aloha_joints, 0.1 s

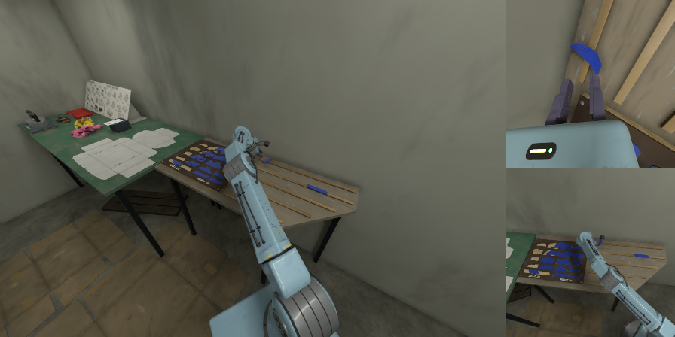R joints -1 69 -44 42 -18 77 -98, 747 -261 66, -1 -62 -79, -87 39 -29, 27. Torso joints 420. Head -26 38. Camera 18 147 621, 71 -35 -62, -44 -90 0
[-0.021, 1.205, -0.759, 0.741, -0.322, 1.349, -1.703, 0.38, 0.420, -0.455, 0.663]

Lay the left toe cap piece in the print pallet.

[-0.017, 1.223, -0.747, 0.748, -0.427, 1.365, -1.951, 0.38, 0.420, -0.455, 0.663]
